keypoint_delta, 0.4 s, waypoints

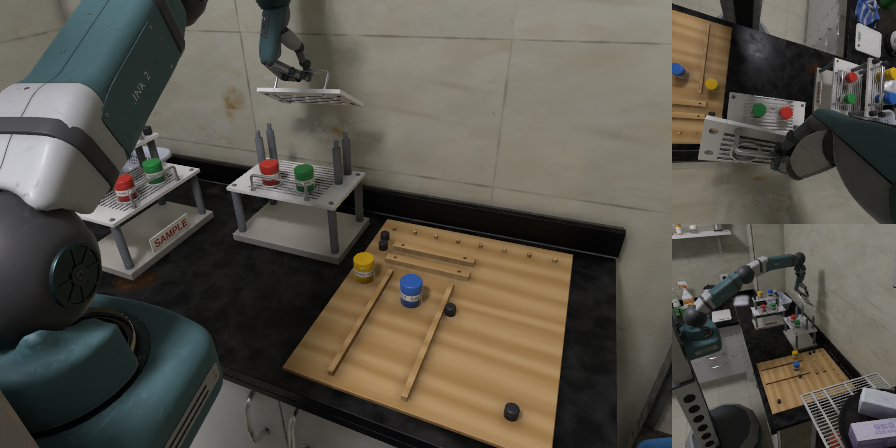R -78 245 950, 56 75 35, -70 65 -28, 0, tips 15 40 124, 24 49 125, 7 48 126. Base. Camera 601, -3 53 84, 100 6 0

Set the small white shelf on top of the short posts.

R495530514488498524490498520t501505498i499496499m499498499 B500500500
